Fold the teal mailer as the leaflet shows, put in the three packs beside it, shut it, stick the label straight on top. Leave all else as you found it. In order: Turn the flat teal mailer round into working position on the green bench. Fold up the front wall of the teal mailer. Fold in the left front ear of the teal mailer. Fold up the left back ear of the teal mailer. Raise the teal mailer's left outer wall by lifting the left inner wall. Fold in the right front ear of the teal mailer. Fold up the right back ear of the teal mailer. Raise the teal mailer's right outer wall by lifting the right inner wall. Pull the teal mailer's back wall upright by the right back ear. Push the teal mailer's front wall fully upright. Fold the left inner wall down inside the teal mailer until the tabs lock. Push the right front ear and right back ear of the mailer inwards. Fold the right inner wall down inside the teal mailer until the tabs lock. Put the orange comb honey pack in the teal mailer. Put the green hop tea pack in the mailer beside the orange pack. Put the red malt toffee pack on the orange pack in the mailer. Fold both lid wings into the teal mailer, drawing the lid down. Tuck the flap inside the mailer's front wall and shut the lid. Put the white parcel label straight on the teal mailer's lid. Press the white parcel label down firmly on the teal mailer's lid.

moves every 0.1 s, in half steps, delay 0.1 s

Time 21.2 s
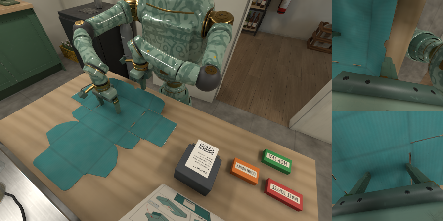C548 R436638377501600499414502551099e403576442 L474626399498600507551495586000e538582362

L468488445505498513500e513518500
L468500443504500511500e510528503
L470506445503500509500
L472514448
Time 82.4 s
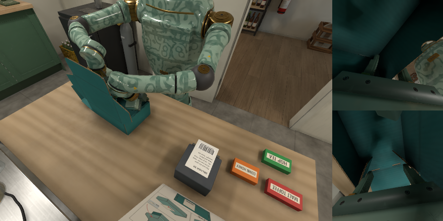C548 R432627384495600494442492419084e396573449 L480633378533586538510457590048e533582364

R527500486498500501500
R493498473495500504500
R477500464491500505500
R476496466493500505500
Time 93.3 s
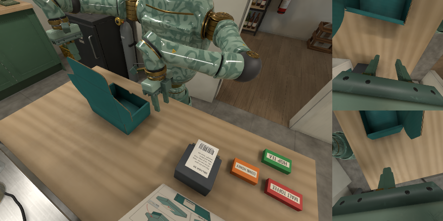C548 R404592408512599492441500419000e381556481 L499608352514599490559500581046e562566357

R503500501 L503500503
R503498503
hold
L501498502
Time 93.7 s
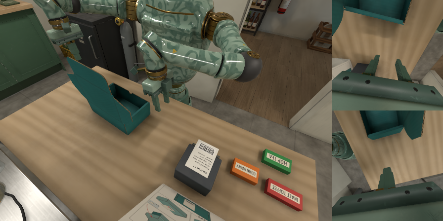C548 R404592409511599492442500419000e381555481 L499608352514599490559500581046e562566357

hold
hold
B500504500
B500513500
B500520500
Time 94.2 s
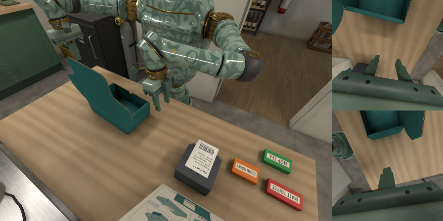C548 R405592408512599492442500419000e381555481 L500608352514598490559500581046e563566356

B500519500
B500510500
hold
hold
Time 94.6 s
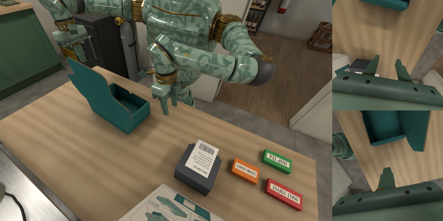C548 R412591404511599492442500419000e387555477 L507608348514599490559500581046e569566353

hold
hold
hold
hold
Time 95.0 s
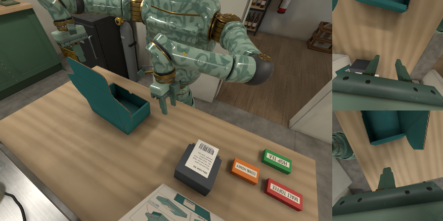C548 R411592405511599492442500419000e387555478 L506608349514599490559500581046e569566353

hold
hold
L508500497500500500535
L540502480499498498500
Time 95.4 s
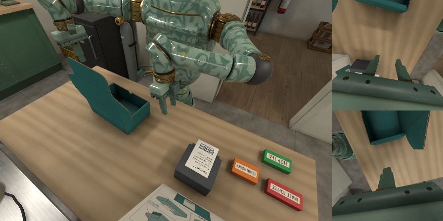C548 R411592405511599492442500419000e387555478 L506608349514599490559500581048e569566353

L573504460496496495500
L591506450496496495500
L591506450496496495500
L591504450495496493500e567514517
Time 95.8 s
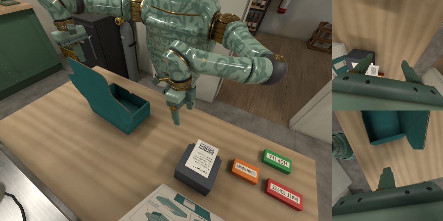C548 R411592405512599492442500419000e387555478 L522609340517598489557500582081e580566354

L589504450495496493500
L591506450495496493500
L591506450496496495500
L588508448496496495500
